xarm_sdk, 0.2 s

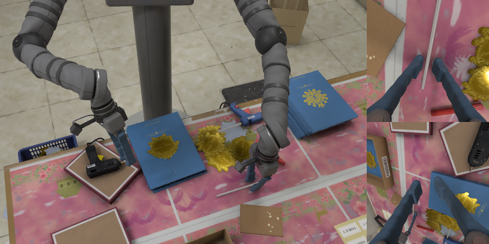R 660 -70 166, 33 28 -90, -74 -51 -43, 26. L 674 322 15, 2 -7 -100, -95 -30 0, 19. Camera 1278 51 1109, -62 4 -78, 5 100 1
right.set_servo_cartesian([659.5, -69.9, 166.3, -154.5, 2.5, -54.4])
right.set_gripper_position(176)
left.set_servo_cartesian([674.3, 322.1, 15.0, 179.7, -4.1, -72.7])
left.set_gripper_position(131)

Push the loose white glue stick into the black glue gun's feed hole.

left.set_servo_cartesian([674.3, 322.1, 9.6, 179.8, -4.1, -73.1])
left.set_gripper_position(68)
